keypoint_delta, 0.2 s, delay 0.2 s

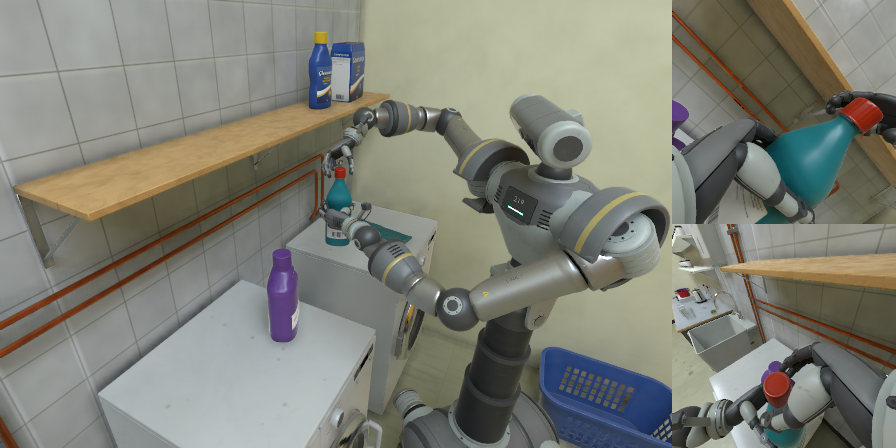R 23 406 1096, 13 71 -69, -99 15 -3, 54, tips 12 6 105, 20 72 106, 5 72 105, -8 34 56, -18 33 50. L 19 509 1089, 8 -3 100, 100 -1 -8, 77, tips 11 10 103, 17 -82 106, 3 -79 106, -11 -79 103, -24 -78 91. Camera 910, 1 47 88, 100 -3 0

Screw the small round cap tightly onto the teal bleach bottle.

R492529521518442469511443452t500500500i500500500m500500500r500500500l500500500 L500499500486500501516499498t503454500i501518501m501510499r500506501l500502501
